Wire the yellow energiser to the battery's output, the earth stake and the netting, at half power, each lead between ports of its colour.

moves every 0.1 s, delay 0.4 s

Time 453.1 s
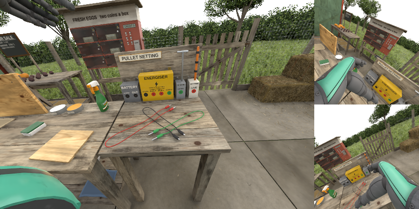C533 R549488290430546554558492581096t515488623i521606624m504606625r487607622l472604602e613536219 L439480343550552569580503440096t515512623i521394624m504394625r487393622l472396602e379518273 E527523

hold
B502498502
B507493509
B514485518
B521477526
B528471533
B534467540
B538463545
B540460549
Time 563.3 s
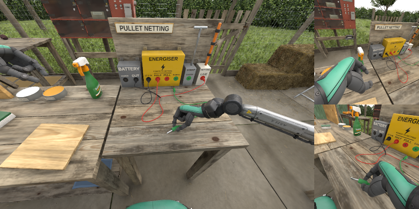C544 R523595316457587474450502587003t515533624i516557626m507544563r490541557l478541551e619550253 L406544328564577502503500400011t515472625i515434625m506457574r490460566l479461560e371548229 E495532

R513488521496519499500
R514491522497519500500
R514492522497519500500
R514494521496519500500
R514495522496520500500
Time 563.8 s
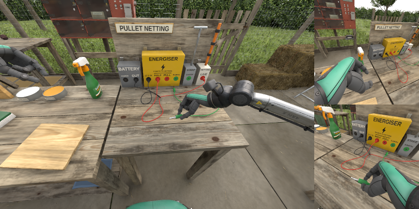C544 R528587325453586482479509597003t515533624i516558626m507545563r490543556l478542551e620548253 L406544328564577502503500400011t515472625i515434625m506457574r490460566l479461560e371548229 E495532

R515496522496520500500
R515497522497519501500i502491497
R515499521497519501500m500500501
R515499521497519501500i501492497
R515500522497519501500t501509498i501491497
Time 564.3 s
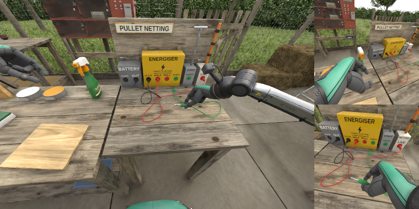C544 R537583338448585496518516597003t515533624i516558626m507545563r490543556l478542551e618549257 L406544328564577502503500400011t515472625i515434625m506457574r490460566l479461560e371548229 E495532

R515501522497519502500t501508498i501492498
R515501522497519502500
R514501522497519502500
R513502521497519502500
R513503522497519502500
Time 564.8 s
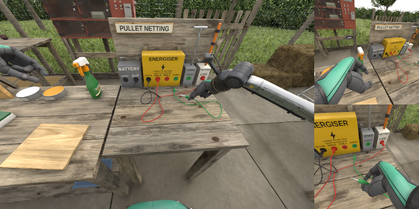C544 R544583349446584508547522586003t515533624i516558626m507545564r490543556l478542551e615551261 L406544328564577502503500400011t515472625i515434625m506457574r490460566l479461560e371548229 E495532

R512504523498519503500
R511505523498519503500
R510505523498519503500t501509498i501491497
R508506523498519503500t501508498
R506507523498519503500
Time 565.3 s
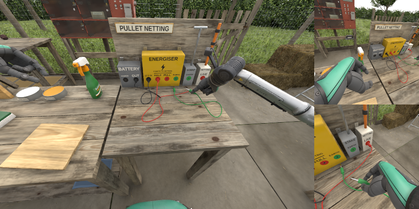C544 R552585363448582524574529561003t515533624i516558626m507545564r490543556l478542551e609555269 L406544328564577502503500400011t515472625i515434625m506457574r490460566l479461560e371548229 E495532

R504507524499519503500i501492497
R502507523499520503500t502510497i502490497m500500499
R500505521500520503500t502511496i502489496
R498503517500517503500t502513496i502487495
R498502513500513502500t501507498i501492497
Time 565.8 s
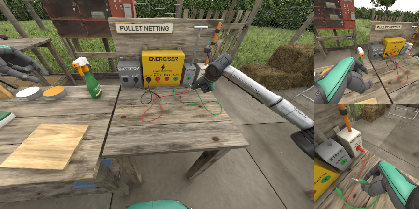C544 R557588375453580537587535534003t515533624i516558626m507545564r490543556l478542551e601557277 L406544328564577502503500400011t515472625i515434625m506457574r490460566l479461560e371548229 E495532

R499501508500508501500
hold
R500499501500501500500
hold
hold
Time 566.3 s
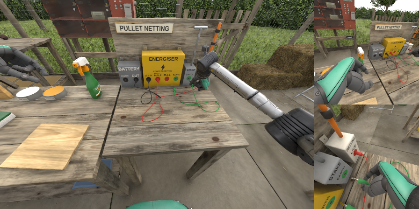C544 R557590385463578550591540505003t516533624i516558626m507545563r490543556l478542551e589557286 L406544328564577502503500400011t515472625i515434625m506457574r490460566l479461560e371548229 E495532

R501499503499499500500
R502497508498498500500
R501497510
R500499510
R499500508
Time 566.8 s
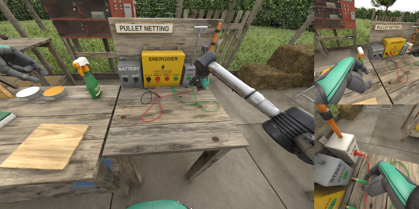C544 R558590386463579549591540505003t516533624i516558626m507545563r490543556l478542551e588557287 L406544328564577502503500400011t515472625i515434625m506457574r490460566l479461560e371548229 E495532

R500499507
R499499507
R499499506
R500500504
hold
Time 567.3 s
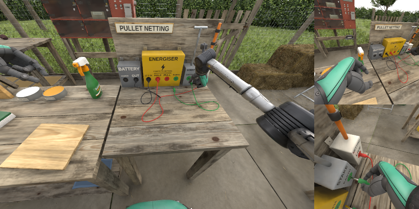C544 R558589391462579548591540505003t516533624i516558626m507545563r490543556l478542551e584555290 L406544328564577502503500400011t515472625i515434625m506457574r490460566l479461560e371548229 E495532

hold
hold
hold
R500499502500499500500t500510497i501490497m500500501r500500501l500500501
R500499504t501515495i502485495
R499499507499499500500t501518494i503482493
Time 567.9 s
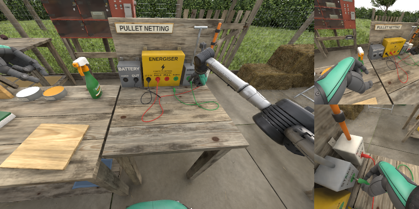C544 R558589393462579548591540505003t516533624i516558626m507545563r490543556l478542551e583554291 L406544328564577502503500400011t515472625i515434625m506457574r490460566l479461560e371548229 E495532

R498499508t502518494r500501499l501500499
R498499507t503520493i504479492m500500499
R499500503t503523491i505476489
R500500500t503526489i504472486
R501500499t503530486i504468483
R501500498t503526489i505473487
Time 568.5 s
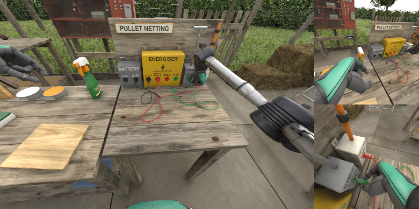C544 R558589396462580547591540506002t515534624i516558626m507545564r490543557l478542552e580553292 L406544328564577502503500400011t515472625i515434625m506457574r490460566l479461560e371548229 E495532

Rt503525489i505474488r500500499
Rt503526489i505473487
Rt504530486i506469484
Rt503524490i505475489
Rt501508497i502491497
